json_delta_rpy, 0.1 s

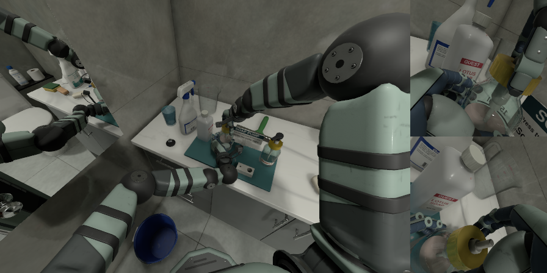R 566 -210 145, -1 -6 -100, 100 2 -1, 57, tips 13 5 104, 20 74 105, 6 74 106, -8 34 55. L 563 -203 82, 69 -68 -25, -70 -71 0, 60, tips 15 -5 105, 18 -77 105, 4 -77 105, -10 -76 102. Base. Head -12 48. Camera 130 -18 607, 65 -14 -75, -21 -98 0

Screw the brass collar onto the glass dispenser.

{"right": {"position": {"x": -0.3, "y": -0.2, "z": 0.3}, "rotation": {"roll": 0.2, "pitch": 0.2, "yaw": 10.6}, "grip": 0.70}, "left": {"grip": 0.56}}
